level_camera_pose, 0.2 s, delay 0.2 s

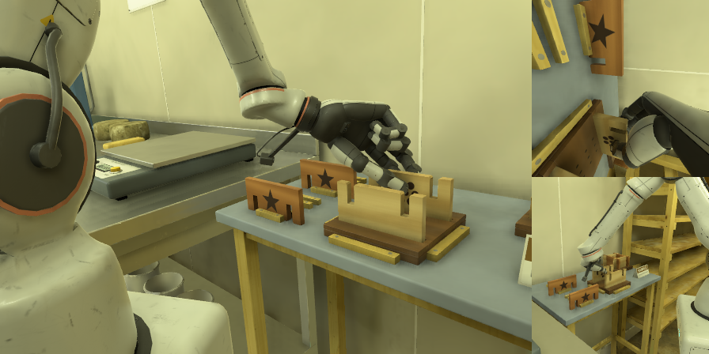R 224 221 660, 57 58 -58, 71 0 71, 8, tips 21 49 176, 34 79 178, 9 79 177, -14 61 80, -31 59 72. Base. Camera 294, -2 28 96, 100 9 0
R556555415557558442571500571008t500500500i500500500m500500500r500500500l500500500 B500500500

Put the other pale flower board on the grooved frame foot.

R556555415557558442571501571013t500497500i500502500m500503500r499500500l501500500
